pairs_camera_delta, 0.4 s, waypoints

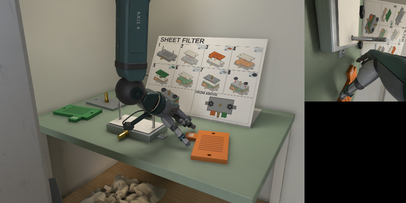R 111 93 798, 70 71 3, 27 -31 91, 71, tips 16 -13 123, 16 104 124, 6 43 74. Base. Camera 361, -2 -95 -32

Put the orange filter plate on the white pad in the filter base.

position x=+0 y=-15 z=-5 rotation rx=-0.1 ry=+0.1 rz=+0.4 grip=+1 thumb thumb_x=+0 thumb_y=+0 thumb_z=+0 index index_x=+0 index_y=+2 index_z=+0 middle middle_x=+0 middle_y=+0 middle_z=+0 | base forward=+1 left=+0 turn_left=+0.0
